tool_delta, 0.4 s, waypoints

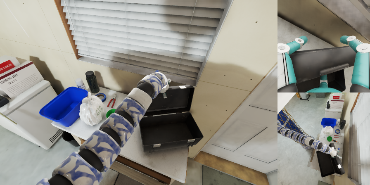R 171 566 638, 28 75 60, 93 -5 -37, 89, tips 0 -53 147, 46 26 147, -45 26 146. Camera 864, 0 69 73, 100 0 0

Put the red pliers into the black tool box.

R512508453500500500499t500500500i500500500m500500500
